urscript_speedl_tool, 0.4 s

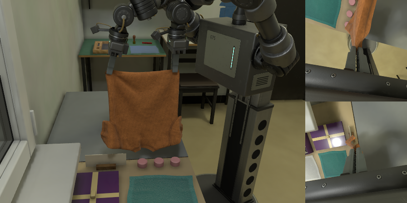R -149 363 1017, -25 97 -3, -15 0 99, 3. L 95 361 1054, 0 100 -1, -16 1 99, 4. Base. Camera 770, 1 43 90, 100 -3 0

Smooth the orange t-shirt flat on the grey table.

speedl(in_tool([-0.001, 0.000, 0.005, 0.01, 0.00, 0.00]), a=5) # right
rq_move(255) # right
speedl(in_tool([0.000, -0.001, 0.005, 0.00, 0.00, 0.00]), a=5) # left
rq_move(241) # left
set_base([0.000, 0.000, 0.000])
